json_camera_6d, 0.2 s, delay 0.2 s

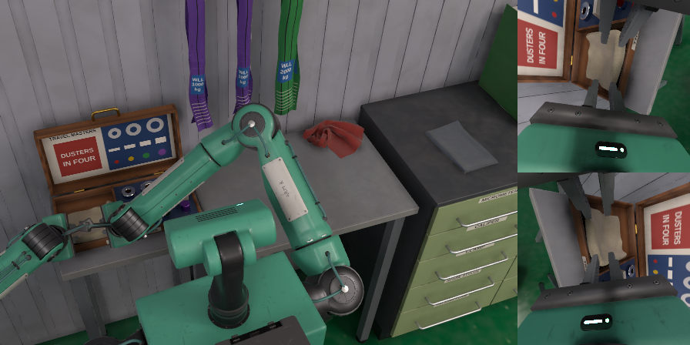R -405 141 1565, -50 12 86, -24 -97 -1, 18. L -487 158 1543, 1 -1 100, 22 97 0, 21. Base. Camera 1282, 3 -71 -70
{"right": {"position": [-0.405, 0.141, 1.565], "rotation": [-0.830, 0.210, -0.516, -0.239, -0.971, -0.010], "gripper": 0.018}, "left": {"position": [-0.487, 0.158, 1.543], "rotation": [0.975, -0.223, -0.012, 0.223, 0.975, 0.003], "gripper": 0.021}, "base": [0.000, 0.000, 0.000]}

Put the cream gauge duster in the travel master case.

{"right": {"position": [-0.399, 0.128, 1.526], "rotation": [-0.830, 0.210, -0.516, -0.240, -0.971, -0.010], "gripper": 0.018}, "left": {"position": [-0.480, 0.144, 1.505], "rotation": [0.975, -0.223, -0.013, 0.223, 0.975, 0.002], "gripper": 0.021}, "base": [0.000, 0.000, 0.000]}
